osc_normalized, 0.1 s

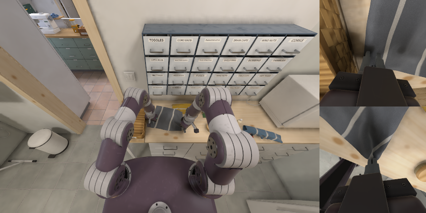R 398 -189 78, 3 3 -100, 61 -79 0, 2. L 496 65 15, 12 -3 -99, -31 -95 0, 18. Base. Head 0 52. Camera 19 0 831, 62 0 -78, 0 -100 0

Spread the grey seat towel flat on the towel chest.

[-0.025, -0.014, -0.020, -0.007, 0.008, 0.049, 0.94, -0.063, 0.007, 0.000, 0.000, 0.017, 0.038, 0.62, 0.000, 0.000, 0.000, 0.000, 0.000]
